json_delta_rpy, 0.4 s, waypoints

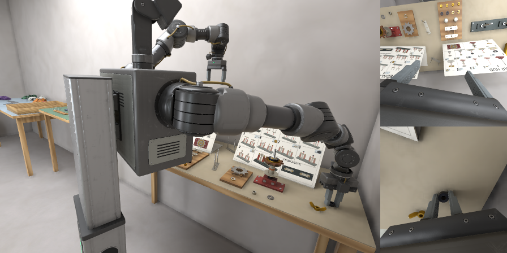R 664 -425 14, 0 0 -100, 69 -73 0, 24. L 591 226 453, 0 0 -100, 0 100 0, 110. Base. Camera -195 -588 488, 58 77 -27, 80 -59 5

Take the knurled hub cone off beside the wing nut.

{"right": {"position": {"x": 0.0, "y": 0.4, "z": 0.2}, "rotation": {"roll": 0.1, "pitch": 0.1, "yaw": 0.3}, "grip": 0.31}, "left": {"position": {"x": 0.0, "y": 0.2, "z": 0.0}}}
